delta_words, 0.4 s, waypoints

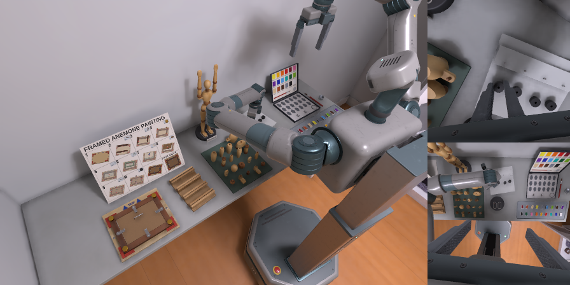R 403 532 966, 0 100 0, 89 0 46, 128. L 268 1097 1074, 0 100 0, 28 0 96, 23. Base. Camera 1132, 4 76 65, 100 -5 0

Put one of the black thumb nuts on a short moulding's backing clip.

R right 0 L left 9 up 115 near 9 ccw 2 close 23 B500500500
